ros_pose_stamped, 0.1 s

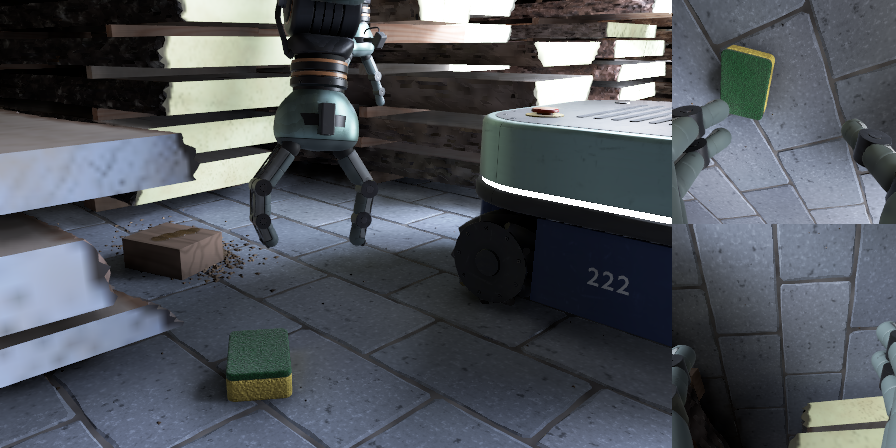R 621 7 233, 0 0 -100, 0 100 0, 126, tips 0 -75 146, 12 74 147, -12 74 147. L 217 457 149, -9 16 -98, -43 -90 -10, 82, tips 0 52 147, 12 -47 147, -12 -47 147. Camera -249 843 339, 71 -64 -29, -67 -74 0
right_pose: {position: {x: 0.6209, y: 0.0067, z: 0.2326}, orientation: {x: 0.000, y: -1.000, z: 0.001, w: 0.001}}
right_gripper: {position: 0.1261}
right_thumb: {thumb_x: 0.0000, thumb_y: -0.0749, thumb_z: 0.1456}
right_index: {index_x: 0.0115, index_y: 0.0736, index_z: 0.1467}
right_middle: {middle_x: -0.0115, middle_y: 0.0736, middle_z: 0.1467}
left_pose: {position: {x: 0.2166, y: 0.4572, z: 0.1490}, orientation: {x: -0.972, y: 0.214, z: 0.063, w: 0.066}}
left_gripper: {position: 0.0816}
left_thumb: {thumb_x: 0.0000, thumb_y: 0.0516, thumb_z: 0.1467}
left_index: {index_x: 0.0115, index_y: -0.0471, index_z: 0.1470}
left_middle: {middle_x: -0.0115, middle_y: -0.0471, middle_z: 0.1470}

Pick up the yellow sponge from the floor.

right_pose: {position: {x: 0.6210, y: 0.0069, z: 0.2327}, orientation: {x: 0.000, y: -1.000, z: 0.001, w: 0.001}}
left_pose: {position: {x: 0.2096, y: 0.4872, z: 0.1259}, orientation: {x: -0.959, y: 0.260, z: 0.075, w: 0.087}}
left_gripper: {position: 0.0854}
left_thumb: {thumb_x: 0.0000, thumb_y: 0.0536, thumb_z: 0.1457}
left_index: {index_x: 0.0115, index_y: -0.0521, index_z: 0.1470}
left_middle: {middle_x: -0.0115, middle_y: -0.0521, middle_z: 0.1470}
